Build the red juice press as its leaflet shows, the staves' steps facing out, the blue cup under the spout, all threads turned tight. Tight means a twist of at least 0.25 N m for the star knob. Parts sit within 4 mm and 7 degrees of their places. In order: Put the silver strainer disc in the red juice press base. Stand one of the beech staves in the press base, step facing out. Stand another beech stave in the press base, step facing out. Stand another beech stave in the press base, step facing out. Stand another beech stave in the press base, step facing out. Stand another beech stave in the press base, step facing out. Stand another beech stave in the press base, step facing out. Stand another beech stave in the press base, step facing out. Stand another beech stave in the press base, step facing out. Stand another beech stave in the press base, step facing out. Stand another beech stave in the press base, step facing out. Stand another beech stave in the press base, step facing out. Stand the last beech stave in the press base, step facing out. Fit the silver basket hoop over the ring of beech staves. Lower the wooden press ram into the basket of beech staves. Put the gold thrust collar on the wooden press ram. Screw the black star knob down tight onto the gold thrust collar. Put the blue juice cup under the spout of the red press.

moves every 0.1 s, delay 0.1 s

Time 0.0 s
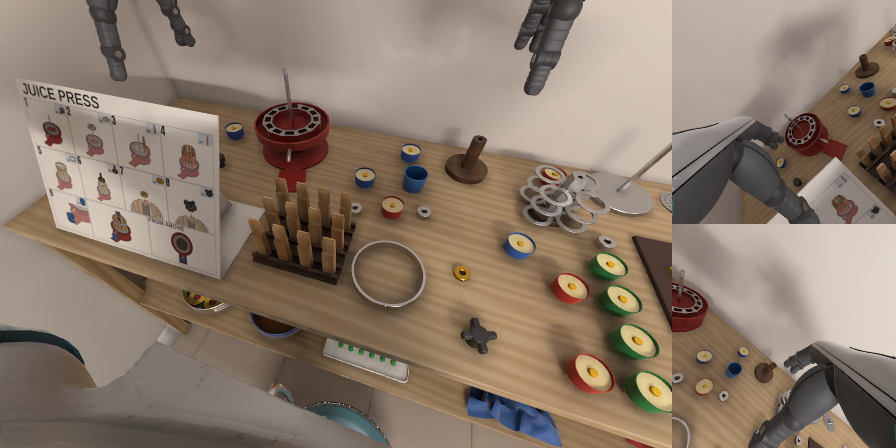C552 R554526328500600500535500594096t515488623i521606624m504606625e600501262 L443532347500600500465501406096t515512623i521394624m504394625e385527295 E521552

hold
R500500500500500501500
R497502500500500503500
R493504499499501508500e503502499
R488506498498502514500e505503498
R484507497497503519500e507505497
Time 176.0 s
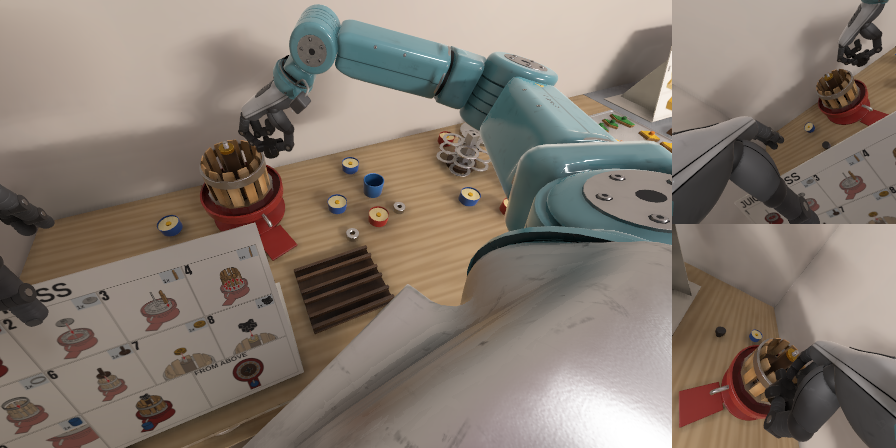C552 R465579364501600499404501527014t517526607i518566608m506544563e558544346 L430553282500600500555500417096t515512623i521394624m504394625e389520215 E457552

R449487516501501501500
R464496512501501501500
R482507506
R495510503
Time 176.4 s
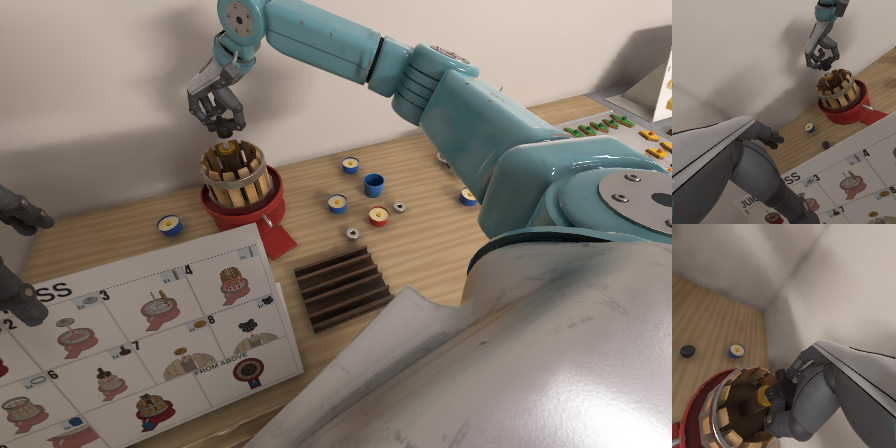C552 R444574370500600499404501529014t517526607i518566608m506544563e535542346 L430553282500600500555500417096t515512623i521394624m504394625e389520215 E457552

R500507501
hold
R500501500
hold
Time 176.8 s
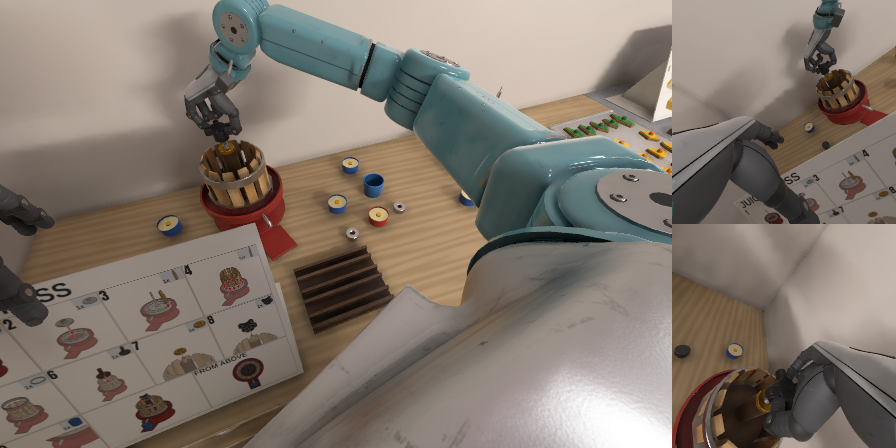C552 R442577371500600500404500529014t517526607i518566608m506544563e533543346 L430553282500600500555500417096t515512623i521394624m504394625e389520215 E457552

hold
R500501501
R500502500
R500503500
R501505500
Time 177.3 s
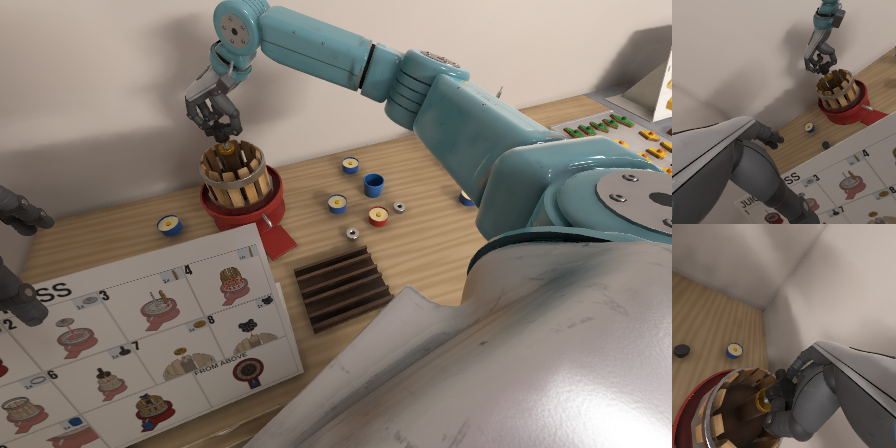C552 R442577371500600500404500529014t517526607i518566608m506544563e533543346 L430553282500600500555500417096t515512623i521394624m504394625e389520215 E457552

R501506500
R500506500
R500505500
R500504500
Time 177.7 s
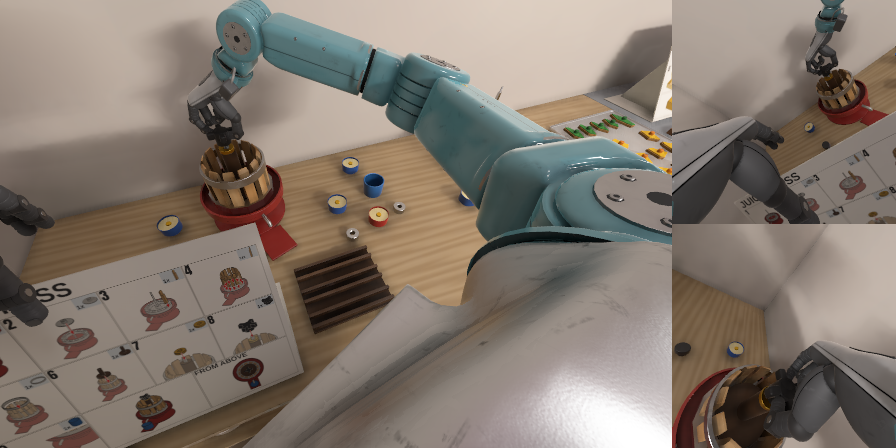C552 R443579371500600500404500529014t518526607i518566608m506544563e534545345 L430553282500600500555500417096t515512623i521394624m504394625e389520215 E457552

R500502500
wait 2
Rt500503498i501495498
Rt500501500i500499500
R499501500t500499500i500501500
R498501500
R497501500t500499500i500501500
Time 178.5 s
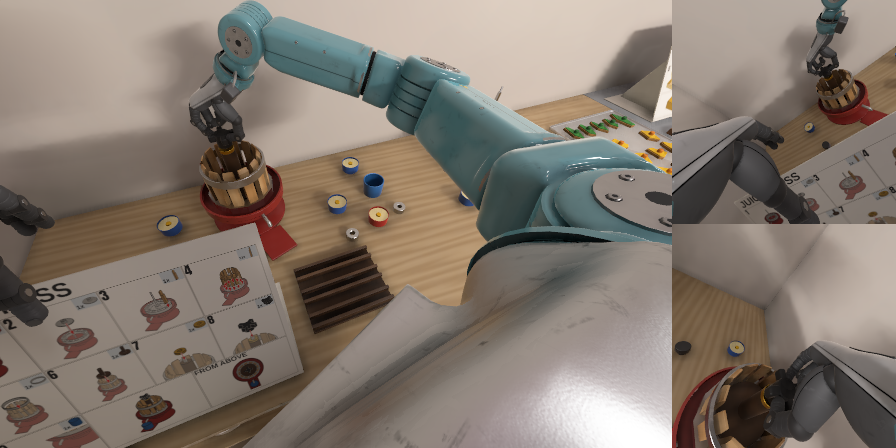C552 R443580371500600500404500529015t518526607i518566608m506544563e534545345 L430553282500600500555500417096t515512623i521394624m504394625e389520215 E457552

R497500500
R497500501t499494501i499507500m500500501
R496499501t499497499i499504499m500499504
R495498501t499492500i499508499m500499506
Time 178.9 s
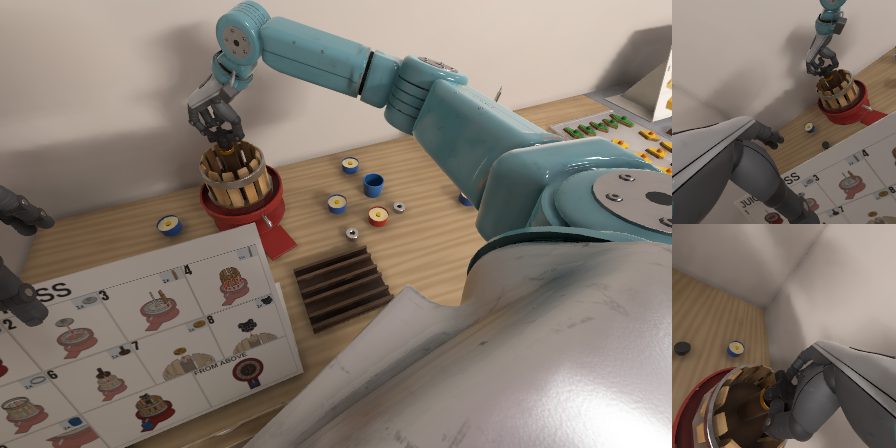C552 R442580371500600500404500529018t517523608i517568608m506544563e533545345 L430553282500600500555500417096t515512623i521394624m504394625e388520215 E457552

R496496501t499496498i500502499m500500506
R496495501t497492500i499507500m500500506
R496494501t497495499i500503500m500500505
R496494501t498489506i499508506
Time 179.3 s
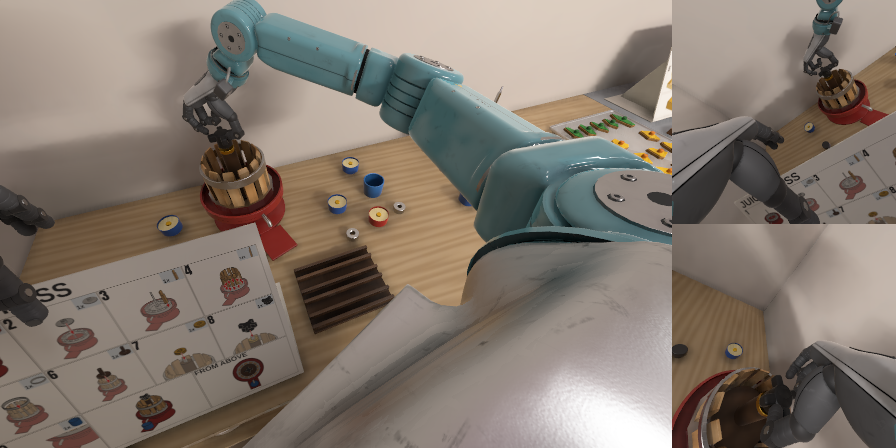C552 R440579372500600500404500529028t516516607i517575607m506544570e531544345 L430553282500600500555500417096t515512623i521394624m504394625e389520215 E457552

R497495501t499495507i499504503m500500502
R497496501t500493510i499507510
R496496501t501496511i500508514
R495498496t500497509
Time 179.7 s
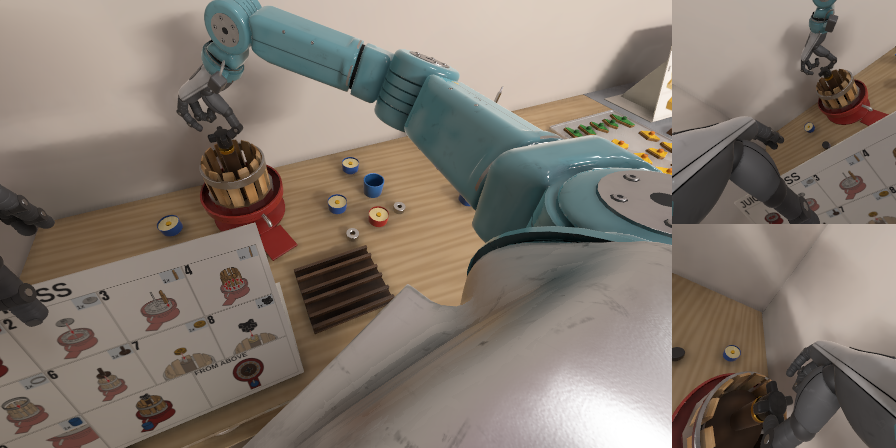C552 R439577372500600500404500529041t514507615i515582613m506543574e529543345 L430553282500600500555500417096t515512623i521394624m504394625e389520215 E457552

R493499491t501499506e497496500
R487500488i500501501
R480500490t498501501
R476501497t501502500
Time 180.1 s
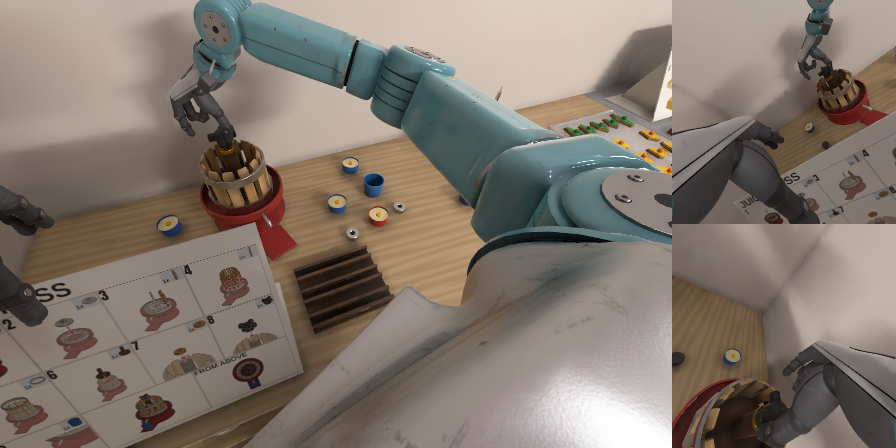C552 R437576370500600500404500529049t513502623i515589625m506543574e527542344 L430553282500600500555500417096t515512623i521394624m504394625e389520215 E457552

R476500507t505503500
R482500517500501500500t505505500
R491500523t503506500
R503501524
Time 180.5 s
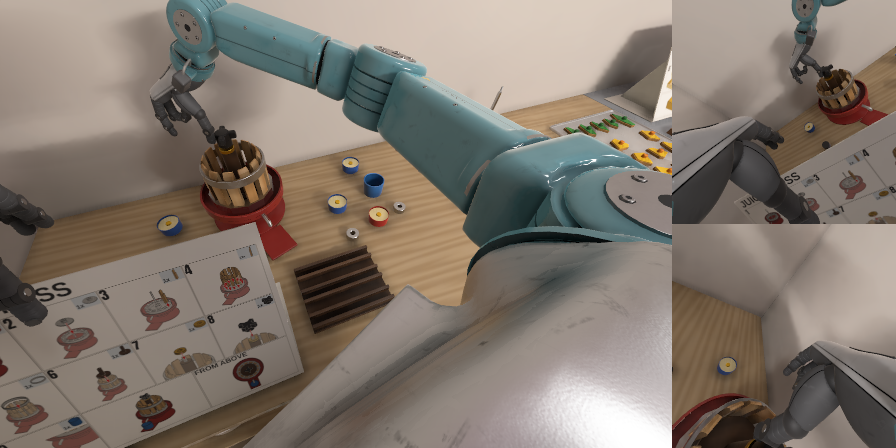C552 R427576371500600499404500529051t517501624i515591625m506543574e516540341 L430553282500600500555500417096t515512623i521394624m504394625e389520215 E457552

R512501522
R520501515t497502501
R524501507t496500501
R524501496t495498500
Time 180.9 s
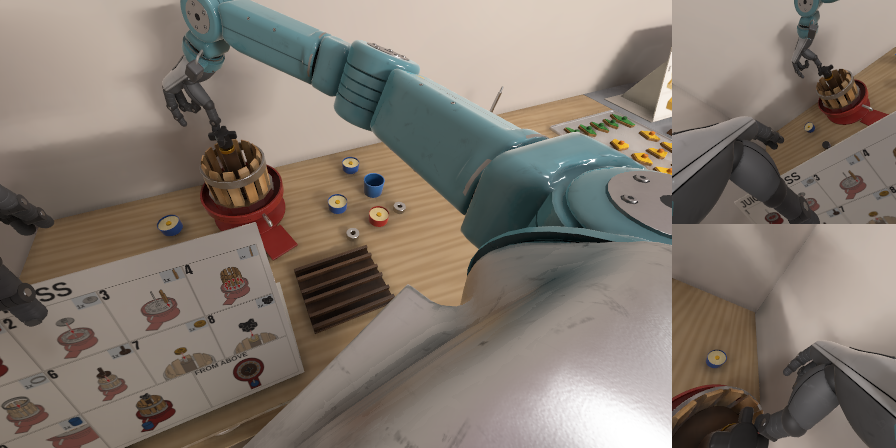C552 R430576380500600500404500530045t519507624i515591625m506543574e516540341 L430553282500600500555500417096t515512623i521394624m504394625e389520215 E457552

R521501486t496496500
R513501479t497494500
R503501475t499494500e513500504
R492500476t501494500
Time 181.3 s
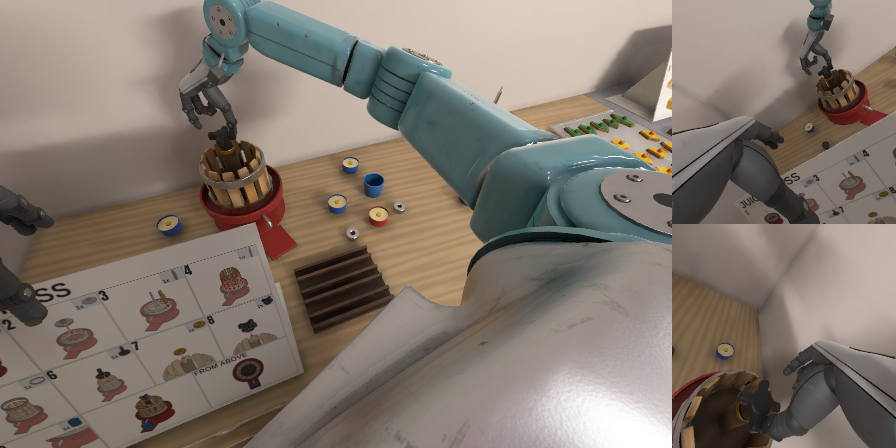C552 R438576375500600500404500530045t513507624i515591625m506543574e527542344 L430553282500600500555500417096t515512623i521394624m504394625e389520215 E457552

R483499481
R477500490t504498500
R475500500t505500500
R478500511t505503500
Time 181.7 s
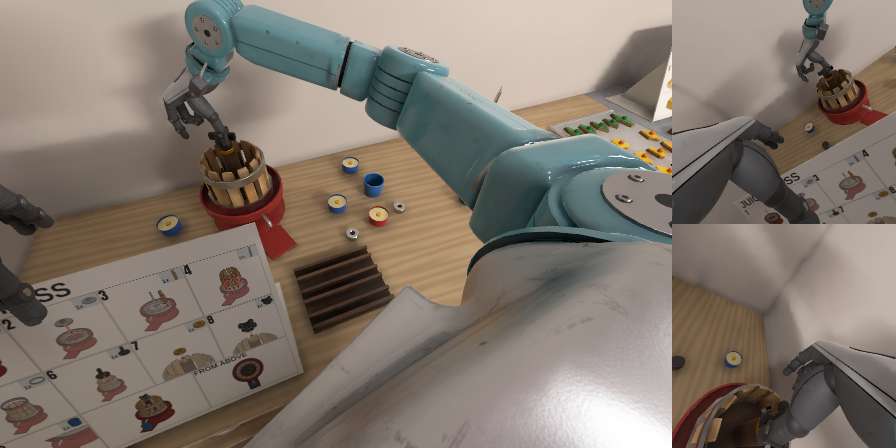C552 R433577368500600500404500529053t512499624i515591625m506543574e524542344 L430552282500600500555500417096t515512623i521394624m504394625e389520215 E457552

R483500519t504505500
R494500523t502506500
R504500524t499506500
R514500521t497505500
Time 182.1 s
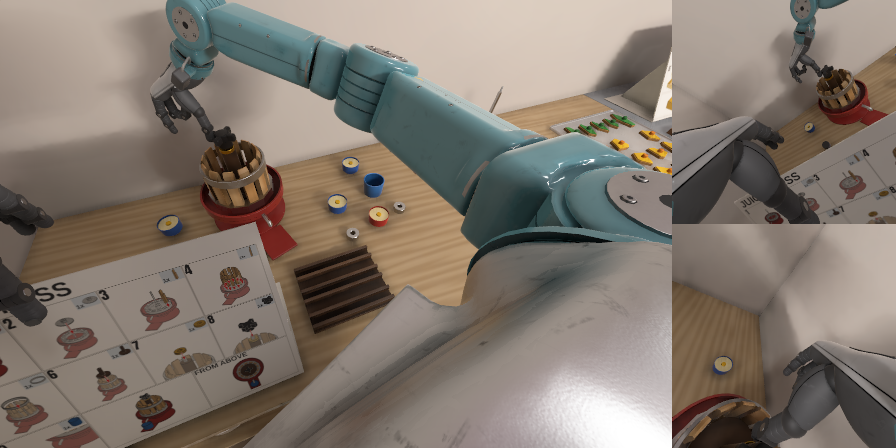C552 R426577374500600499404501529051t519501624i515591625m506543574e514540340 L430552282500600500555500417096t515512623i521394624m504394625e389520215 E457552

R521500515t495503500
R525501504t494501500
R524502494t495498500
R519502484t496497500
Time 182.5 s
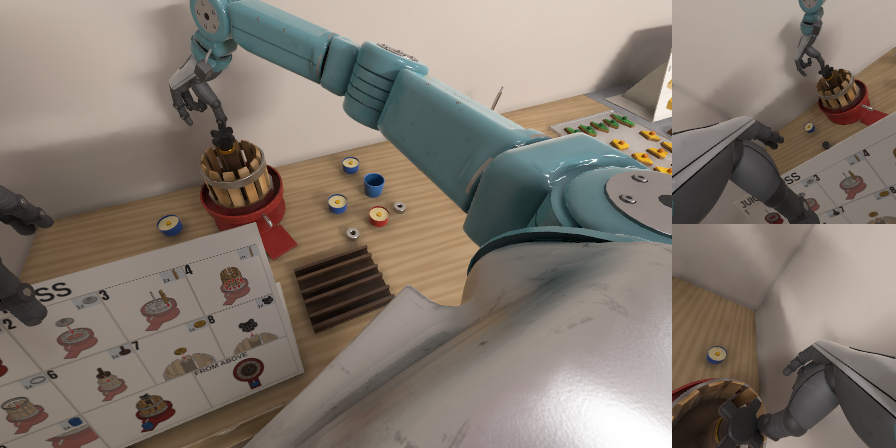C552 R434576380500600500404500530044t517508624i515591625m506543574e520540342 L430553282500600500555500417096t515512623i521394624m504394625e389520215 E457552

R511501477t498495500
R500500475t500495500e510499503
R492500477t502495500
R492499486t504497500
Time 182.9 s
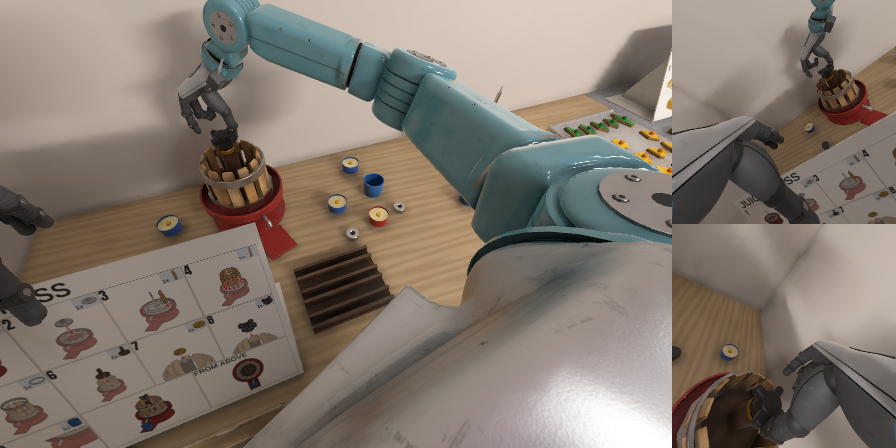C552 R438577372500600500404500529047t511505624i515591625m506543574e529542345 L430552282500600500555500417096t515512623i521394624m504394625e389520215 E457552

R496500494t506499500
R499500499500500500500
Rt506501501
Rt505502501
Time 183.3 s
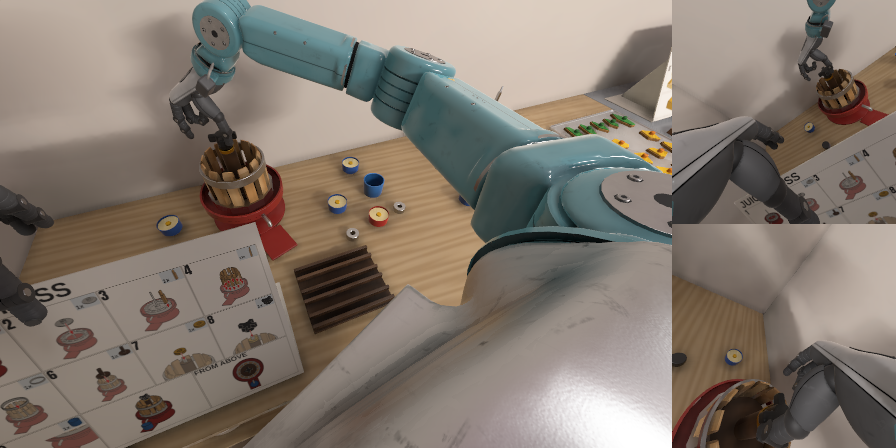C552 R436577369500600500404500529051t513501624i515591625m506543574e528542345 L430552282500600500555500417096t515512623i521394624m504394625e389520215 E457552

R494500499
R484500497t503503500
R477500500t502504500
R476500508
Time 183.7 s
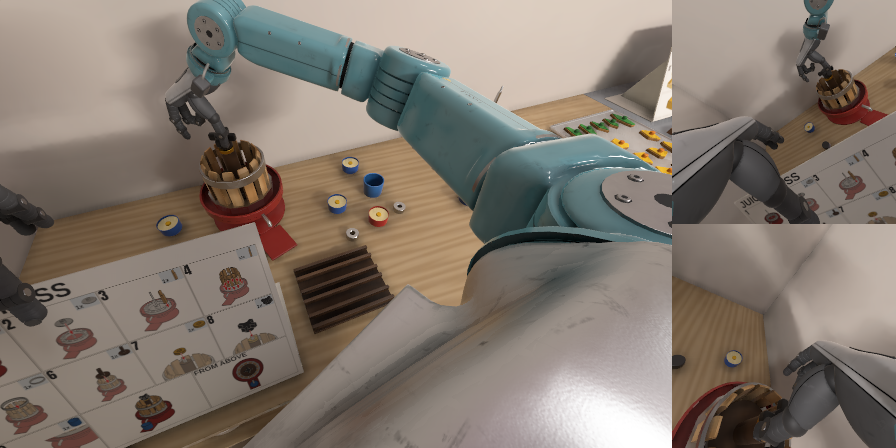C552 R433577368500600500404500529051t517501624i515591625m506543574e525542344 L430552282500600500555500417096t515512623i521394624m504394625e389520215 E457552

R482500516t501505501
R491500523
R502500525
R512500522t498504500
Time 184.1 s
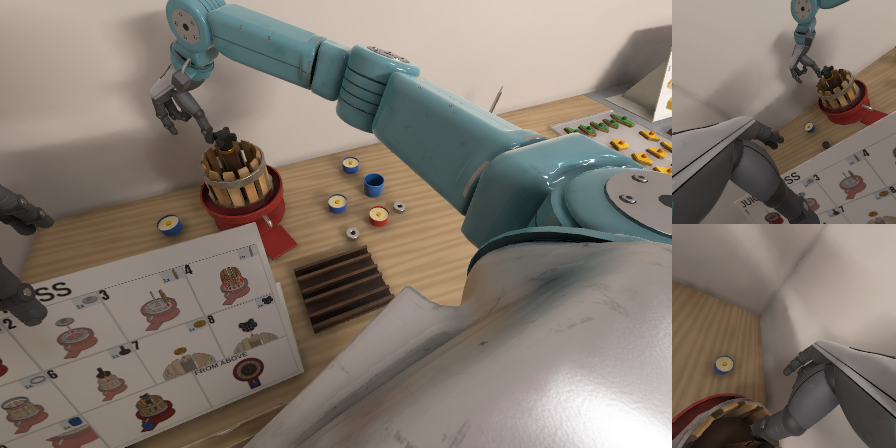C552 R426577372500600500404501529050t519502624i515591625m506543574e514540340 L430552282500600500555500417096t515512623i521394624m504394625e389520215 E457552

R519501516t497502500
R525501507t496500499
R525501497t496497499
R521501487t496495499
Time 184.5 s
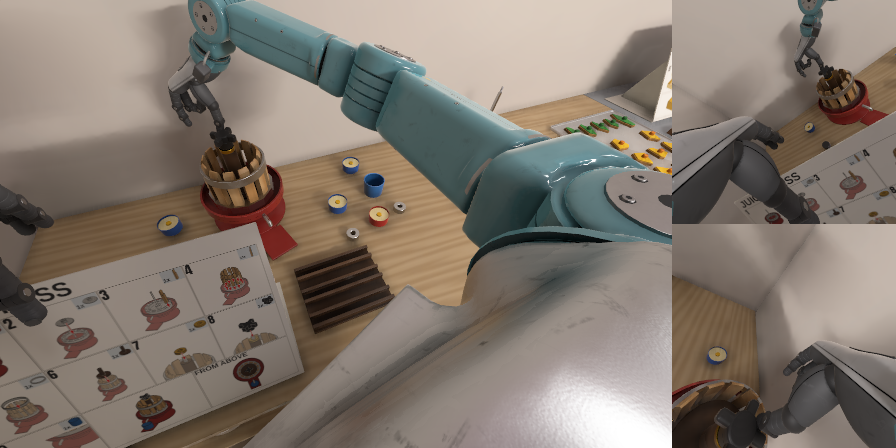C552 R433577380500600500404500529043t519509625i515591625m506543574e519540342 L430553282500600500555500417096t515512623i521394624m504394625e389520215 E457552

R513501479t498493500
R503501474
R493500476t502494500e501498501
R483500481
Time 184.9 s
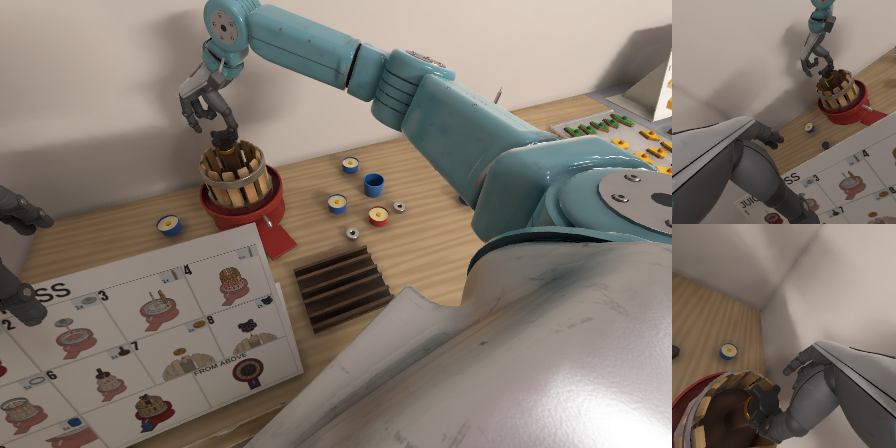C552 R438577373500600500404500529047t513505624i515591625m506543574e528543345 L430552282500600500555500417096t515512623i521394624m504394625e389520215 E457552

R477500490t504498500
R475500499t505500500
R478500510t505503500
R483500519
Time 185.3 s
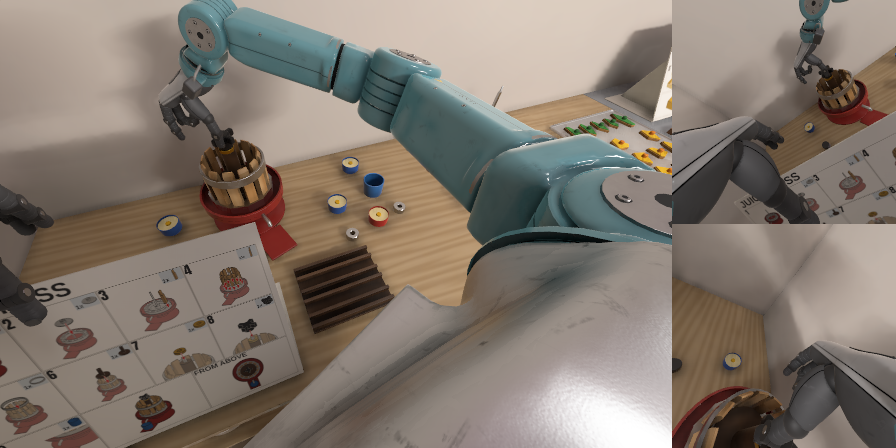C552 R430577368500600500404500529054t515498624i515591625m506543574e521542343 L430552282500600500555500417096t515512623i521394624m504394625e389520215 E457552

R493500523t501505501
R504500524t499505501
R514500521t497505501
R521501515t495503500
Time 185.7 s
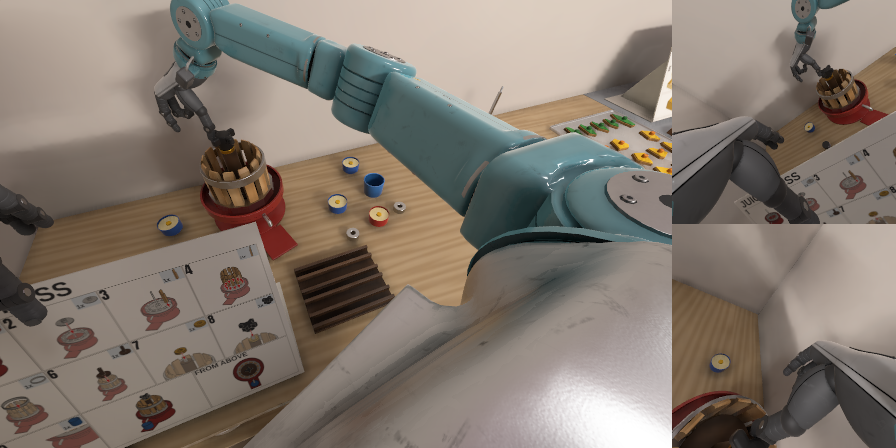C552 R427577377500600500404500529050t521502624i515591625m506543574e514540340 L430552282500600500555500417096t515512623i521394624m504394625e389520215 E457552

R525501505
R525501494t495498499
R520501484
R511501477t498495499
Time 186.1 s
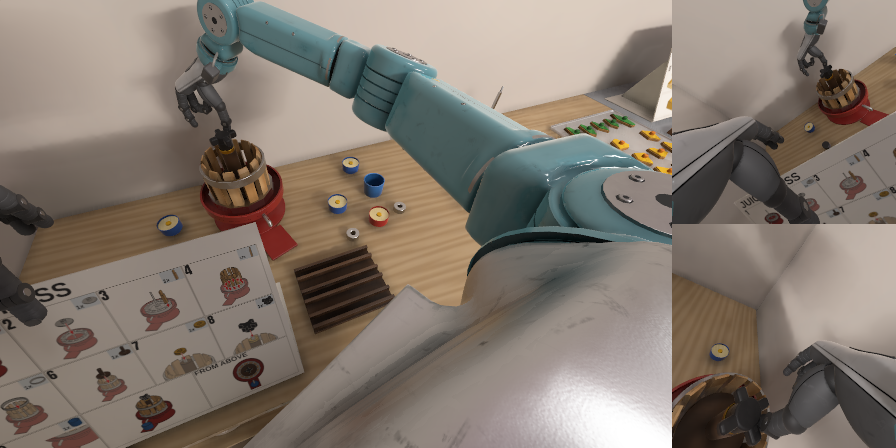C552 R436577379500600500404500530043t516509625i515591625m506543574e523542343 L430552282500600500555500417096t515512623i521394624m504394625e389520215 E457552

R502501477t500494500e512500503
R495500482t502495500
R495497489t504496500
R499493496
